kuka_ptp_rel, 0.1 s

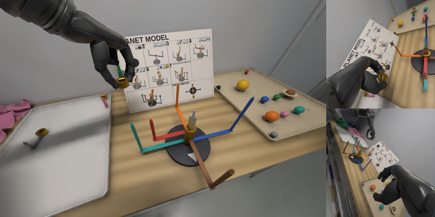R joints 22 100 36 75 143 -98 -50, 433 -466 1010, 16 27 -95, 47 82 31, 42, tips 15 18 124, 24 75 125, 6 75 125, -10 40 66, -21 39 60. L joints 149 48 -87 108 101 -82 37, 513 142 978, 1 1 -100, -89 45 0, 24, tips 15 -28 124, 24 -66 125, 7 -67 125, -10 -42 56, -22 -42 51. Torso joints 68. Base. Head 6 23. Camera 276 8 1116, 71 9 -70, 9 -100 -4

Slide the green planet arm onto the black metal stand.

R: GRIP(41.8)
L: PTP_REL {A1 -1.91, A2 -1.47, A3 1.91, A4 -1.38, A5 2.69, A6 0.96, A7 -6.48}
L: GRIP(9.3)
